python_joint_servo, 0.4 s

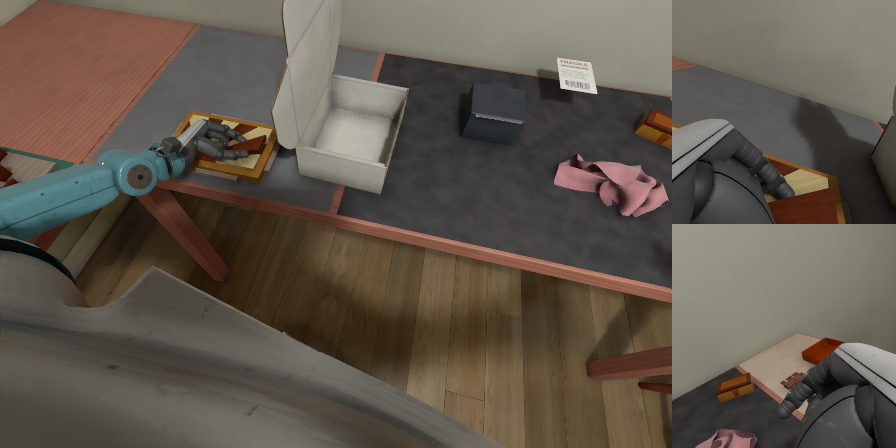R joints -20 128 -21 116 135 32 53, 520 -421 222, 58 58 -57, 71 -71 0, 24, tips 15 19 124, 15 74 125, 6 44 74. L joints -15 59 -5 96 70 -2 54, 474 419 35, 54 -65 -53, -77 -64 -1, 12, tips 16 -27 124, 15 -66 125, 7 -44 68. Torso joints 308. Base. Head 26 60. Camera 128 29 546, 45 22 -87, 44 -90 0
right.servo_j([-0.351, 2.232, -0.364, 2.025, 2.358, 0.566, 0.933])
right.gripper.move(0.024)
right.move_thumb(0.015, 0.019, 0.124)
right.move_index(0.015, 0.074, 0.125)
right.move_middle(0.006, 0.044, 0.074)
left.servo_j([-0.260, 1.027, -0.084, 1.673, 1.220, -0.034, 0.945])
left.gripper.move(0.012)
left.move_thumb(0.016, -0.027, 0.124)
left.move_index(0.015, -0.066, 0.125)
left.move_middle(0.007, -0.044, 0.068)
torso.move(0.308)
base.move(0.000, 0.000, 0.000)
head.move(0.451, 1.051)

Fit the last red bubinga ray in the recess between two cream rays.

right.servo_j([-0.351, 2.233, -0.364, 2.026, 2.359, 0.567, 0.932])
left.servo_j([-0.262, 1.036, -0.094, 1.670, 1.225, -0.022, 0.947])
left.gripper.move(0.016)
left.move_thumb(0.016, -0.025, 0.124)
left.move_index(0.015, -0.068, 0.125)
head.move(0.450, 1.052)
